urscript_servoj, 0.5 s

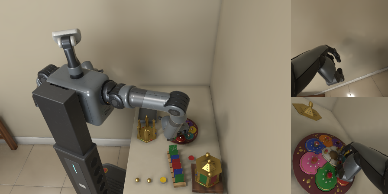R joints -3 105 -71 121 -26 -42 147, 316 -455 795, 4 -2 -100, 84 -53 4, 4, tips 17 32 107, 25 60 109, 6 45 64, -14 42 56. L joints -5 39 -29 135 -4 -96 69, 441 244 921, 0 0 -100, -86 -50 0, 9, tips 17 -28 107, 26 -64 109, 6 -44 75, -13 -41 66. Torso joints 697. Base. Camera -674 -781 2050, 65 37 -67, 44 -90 -6
servoj([-0.0511, 1.8317, -1.2428, 2.1162, -0.4591, -0.7282, 2.5701]) # right
rq_move(243) # right
set_thumb([0.017, 0.032, 0.107]) # right
set_index([0.025, 0.060, 0.109]) # right
set_middle([0.006, 0.045, 0.064]) # right
set_ring([-0.014, 0.042, 0.056]) # right
servoj([-0.0800, 0.6803, -0.5021, 2.3608, -0.0652, -1.6750, 1.2112]) # left
rq_move(230) # left
set_thumb([0.017, -0.028, 0.107]) # left
set_index([0.026, -0.064, 0.109]) # left
set_middle([0.006, -0.044, 0.075]) # left
set_ring([-0.013, -0.041, 0.066]) # left
set_torso([0.697])
set_base([0.000, 0.000, 0.0000])

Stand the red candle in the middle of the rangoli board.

servoj([-0.0516, 1.9679, -1.2282, 2.2126, -0.4446, -0.7049, 2.6103]) # right
rq_move(230) # right
set_thumb([0.017, 0.028, 0.108]) # right
set_index([0.025, 0.065, 0.109]) # right
set_middle([0.006, 0.044, 0.074]) # right
set_ring([-0.013, 0.040, 0.065]) # right
servoj([-0.0786, 0.6798, -0.5033, 2.3606, -0.0658, -1.6765, 1.2114]) # left
set_thumb([0.017, -0.029, 0.107]) # left
set_index([0.025, -0.064, 0.109]) # left
set_base([0.000, 0.000, 0.0004])
